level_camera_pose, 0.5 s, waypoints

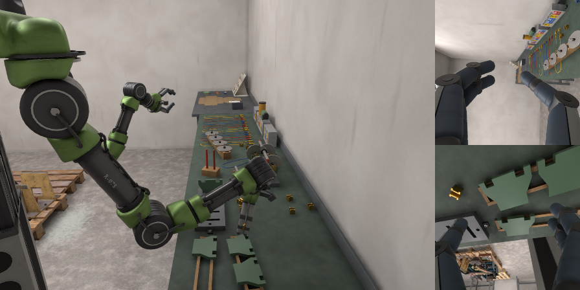R 77 605 887, -22 97 4, -11 2 -99, 117, tips 0 -68 146, 12 67 147, -12 67 147. L -233 290 1455, 57 2 82, -1 100 -1, 35, tips 0 27 145, 12 -26 147, -12 -25 146. Base. Camera 1600, -1 35 94, 100 2 0
R519651472478597504489502401117t500500500i500500500m500500500 L442572614557502582499600499035t500500500i500500500m500500500 B500500500

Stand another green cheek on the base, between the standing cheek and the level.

R519665472478597504489502401118i500501500m500501500 L442585614557502582499600499035
